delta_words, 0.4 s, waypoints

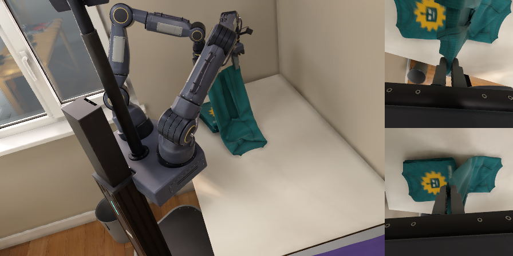R 55 734 1378, 0 100 0, 43 0 -90, 6. L -85 734 1312, 0 100 0, 43 0 -90, 8. Base. Camera 1048, -13 60 79, 98 20 0

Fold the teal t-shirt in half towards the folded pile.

R right 4 up 32 near 5 tipaway 0 close 1 L right 4 up 32 near 5 tipaway 0 open 1
